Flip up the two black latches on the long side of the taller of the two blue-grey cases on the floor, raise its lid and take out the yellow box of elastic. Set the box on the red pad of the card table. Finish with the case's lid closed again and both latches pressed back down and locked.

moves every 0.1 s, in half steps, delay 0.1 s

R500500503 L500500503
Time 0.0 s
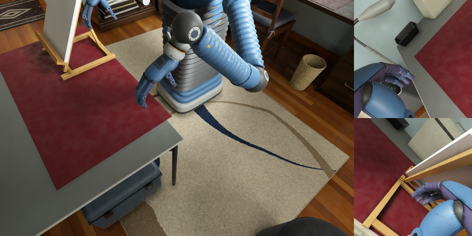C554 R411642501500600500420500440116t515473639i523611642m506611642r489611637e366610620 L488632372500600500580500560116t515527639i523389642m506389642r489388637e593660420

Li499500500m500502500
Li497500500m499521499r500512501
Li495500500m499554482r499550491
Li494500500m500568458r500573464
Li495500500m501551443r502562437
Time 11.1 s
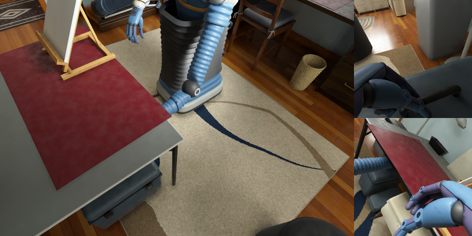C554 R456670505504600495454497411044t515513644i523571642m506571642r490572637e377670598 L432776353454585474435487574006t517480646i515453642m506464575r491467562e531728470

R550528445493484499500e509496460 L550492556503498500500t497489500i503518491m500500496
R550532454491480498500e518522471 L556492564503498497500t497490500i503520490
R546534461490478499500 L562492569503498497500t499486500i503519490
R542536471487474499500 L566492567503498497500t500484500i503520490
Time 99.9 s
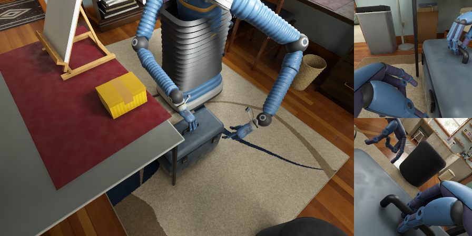C554 R530778431513598484561480423006t514528646i523552644m506545642r488549641e443714558 L594782426447579531552502585071t515519640i521400646m499466580r489468571e683673517

R497496503t500495501i499503499m500504499r500505499 L539498538499466489500t500503500i497496498r499500500
R497496503t500488499i500511498m500509498r501502496 L536498538501466490500t500501500i497499498
R496478507t500480498i500516498m500518499r501512497 L532500539501466490500t500500499i498501499
R491450513t501477496i500518498m499524499r501521496 L525504541500466492500t500499499i498501499
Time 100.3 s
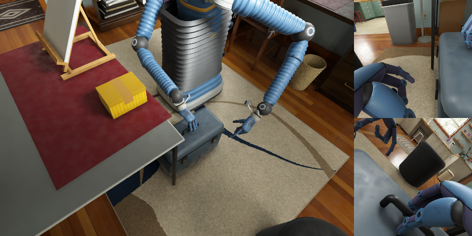C554 R530777431513598484561480423028t515517645i522562642m506558642r489558640e442714559 L602782433447583518529498596074t515521640i518397643m499466580r488468571e689661524

R486426522t500486498i500510500m499518498r502516495e459484506 L515506543500464494500t500498500
R473424535t500497500m500513499r501513497 L507512549498464496500i499501500
R470430545t500503500i501499501m501501501r500502501 L500518551497466497500i499501500e506482511
R464428551t500505501m501496502r499498502 L494522554497466500500e499512537
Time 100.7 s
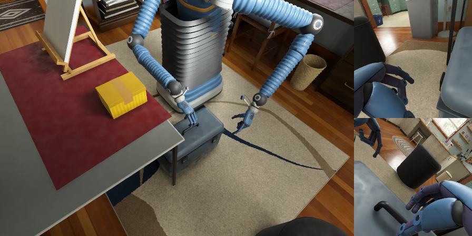C554 R525761438513598483560479423054t515505644i523572642m506577641r490576636e432712563 L604784442447585503503498600072t515519640i517398643m499466580r488468571e692651524

R462428560t500504500 L490524559497464503500e495524547
R458434567t500503500 L485524559496464504500
R453440573499502499500t500503500m500499500 L483526557497466503500
R452446577499504499500t500503500 L480530555497466503500t500500501
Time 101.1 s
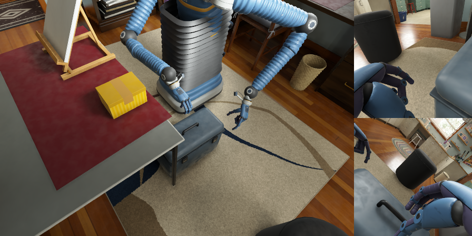C554 R516746452513598482560478423046t515510644i523571642m506571642r489572637e419710574 L602789454446583487477500597071t515519641i516398643m499466580r488468571e690658537

R450454582498504496500 L474534549497468503500i499501500m500499500
R450460585498504496500 L468540544497470503500i499501499
R448464588498506496500 L462544536496472504500t500499500e456578573
R449466589498506496500 L456550531497474506500e448582572
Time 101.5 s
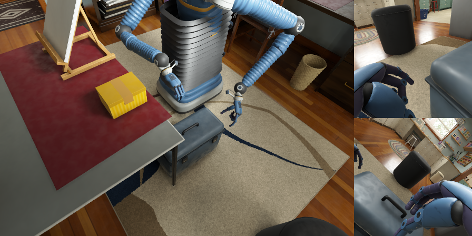C554 R506737469515597480556475421044t515512644i523571642m506571642r489572637e408711592 L595797462449581473455502590071t515519641i515399642m499465580r488468571e683673553

R451466590497508494500 L450556525497476506500
R449466589497508494500e457486596 L443560518497478506500
R449468589498506496500 L451548512499484504500
R449466589498506496500 L476524505500492503500
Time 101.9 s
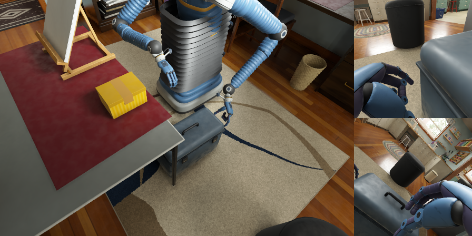C554 R495729488517596477551471419044t515512644i523571642m506571642r489572637e399708614 L584808466450579464442501581071t515518641i515399642m499465580r488468571e670691564

R449468589498506496500
R449466592497506497500
R448466590496506496500 L500500500
R449468589497508494500
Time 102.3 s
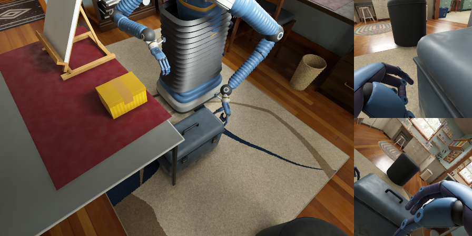C554 R484722507519595473546468417044t515512644i523571642m506571642r489572637e393703638 L584809466450579464441500581071t515518641i515399642m499465580r488468571e669692564

R461474570498506496500
R482488535
hold
hold
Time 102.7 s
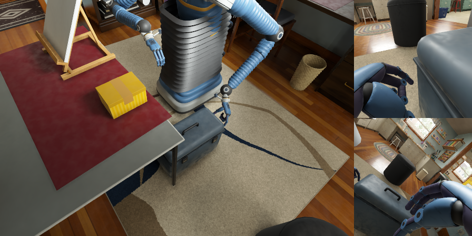C554 R479718516520594472543466416044t515512644i523571642m506571642r489572637e390698650 L584809466450579464441500581071t515518641i515399642m499465580r488468571e669692564

hold
Lr499501500
L497500500
L482502490
L466502478499500501500r500500499
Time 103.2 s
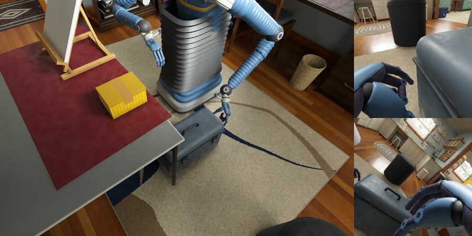C554 R479718516520594472543466416044t515512644i523571642m506571642r489572637e390698650 L582809465450579464441500581071t515518641i515399642m499465580r487469571e669693563

L453502468
L444502466497500503500r501500500
L426502457495500506500i503500501r501500500
L416502453495498506500t504499500i504500501
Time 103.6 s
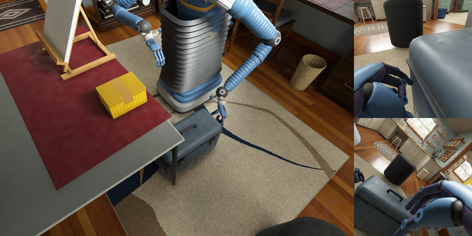C554 R479718516520594472543466416044t515512644i523571642m506571642r489572637e390698649 L571809458449577462441500581072t512519641i512399641m499465580r488469571e664701558

L408500449495498506500
L405500447495498506500t505499501i504501501
L405500447495496506500t505499501i504502501
L405500447495496509500t506499501e433566472
